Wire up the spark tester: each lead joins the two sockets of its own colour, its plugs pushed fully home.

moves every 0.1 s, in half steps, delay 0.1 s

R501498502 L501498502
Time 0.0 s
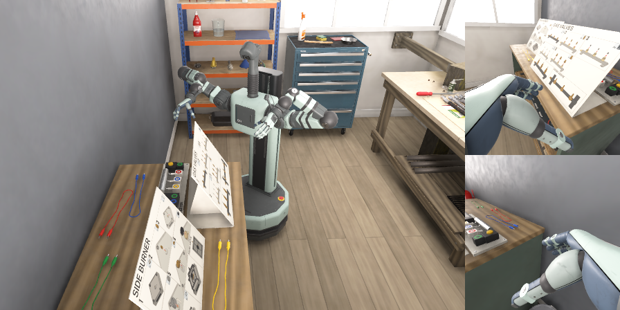C533 R436709667518568429407489466081t513490603i518589604m503590605r489590602e428682770 L529699611422562501503501600081t513510603i518411604m503411605r489410602e623695628

R501496502 L501496502
R501488502e500488500 L501488502e500488500
R501476502e500476500 L501476502e500476500
R501464502e500466500 L501464502e500466500
R501456502e500462500 L501456502e498458501
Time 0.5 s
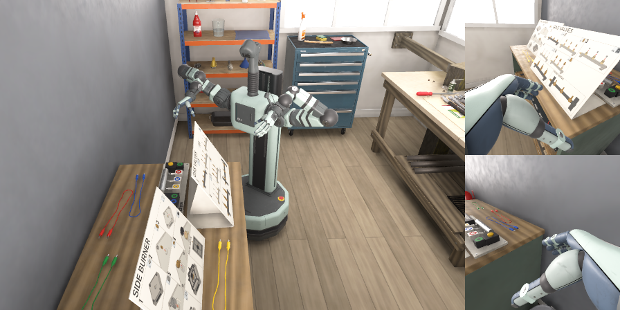C533 R436705667518568429407489466081t513490603i518589604m503590605r489590602e428679770 L529695611422562502503501600081t513510603i518411604m503411605r489410602e623693628

R501450502e500458500 L502450503e498454501
R499452503e500458500 L502452503e497456499
R501456502e500458500 L499456503e499458498
R501464502e500462500 L499462503e500462500
R501462502e500462500 L501462502e500462500
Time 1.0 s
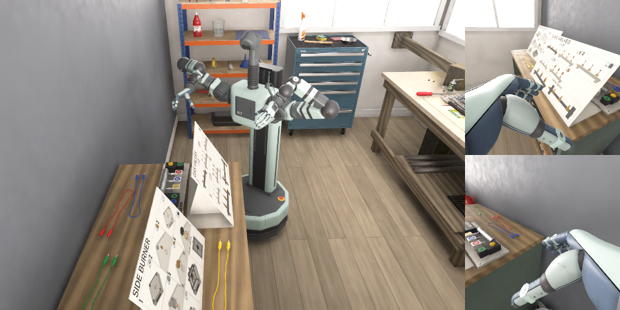C533 R436693667518568429407489466081t513490603i518589604m503590605r489590602e428668770 L529683611422562502503501600081t513510603i518411604m503411605r489410602e623681628

R502462503e500462500 L501462502e500462500
R502462503e500462500 L501462502e500462500
R501460502e500462500 L501460502e500462500
R501460502e499462498 L501462502e500464500
R501460502e499462498 L501460502e500462500
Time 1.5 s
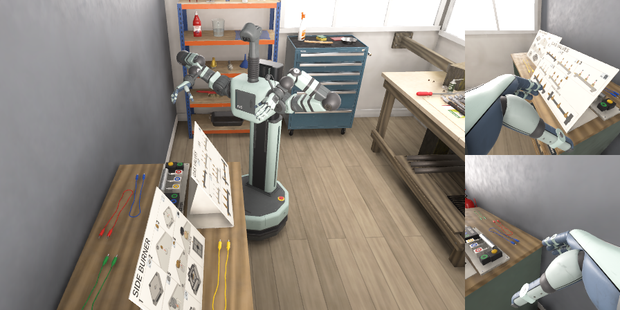C533 R436682667518568429407489466081t513490603i518589604m503590605r489590602e429657770 L529672611422562502503501600081t513510603i518411604m503411605r489410602e623670629

R501464502e500462500 L502462503e500462500
R501462502e500462500 L502462503e500462500
R501462502e500462500 L501462502e499462498
R501462502e499462498 L501460502e499462498
R501460502e499462498 L501460502e500460500
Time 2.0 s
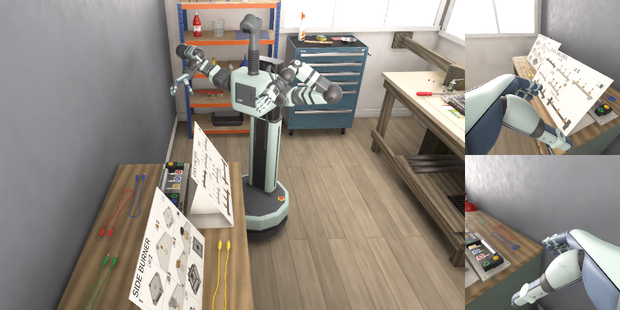C533 R436672667518568429407489466081t513490603i518589604m503590605r489590602e429647770 L529662611422562502503501600081t513510603i518411604m503411605r489410602e623660628

R499460503e500462500 L501460502e500460500
R500462504e498462501 L499462503e500462500
R502468503e497464499 L500470504e502466499
R501480502e496472498 L502480503e502478499
hold
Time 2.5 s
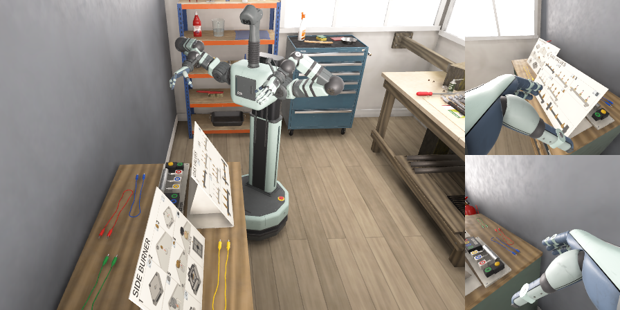C533 R436663667518568429407489466081t513490603i518589604m503590605r489590602e428637770 L529653611422562502503501600081t513510603i518411604m503411605r489410602e623650628

hold
hold
hold
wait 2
B501504497
B503511493
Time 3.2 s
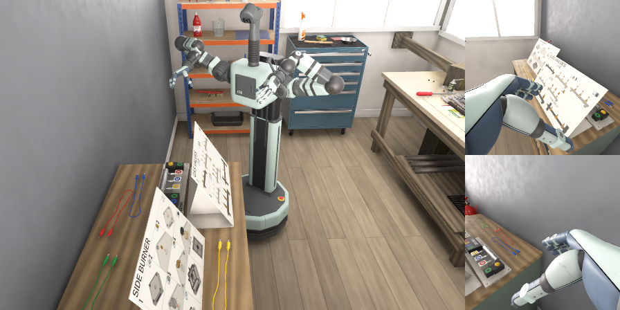C533 R436662667518568429407489466081t513490603i518589604m503590605r489590602e428635770 L529652611422562502503501600081t513510603i518411604m503411605r489410602e623649628

B506519488
B508526483
B510533477
B512540473
B514545469
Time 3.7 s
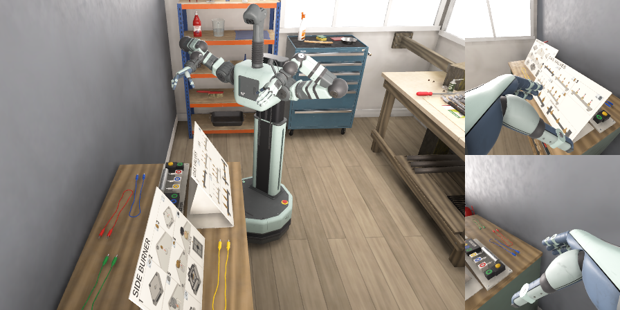C533 R439662663515568428405489471081t513490603i518589604m503590605r489590602e437635766 L530652602422562506508501600081t513510603i518411604m503411605r489410602e624649614

B516550466
B518556462
B519559460
B520561458
R503498500 B521564456
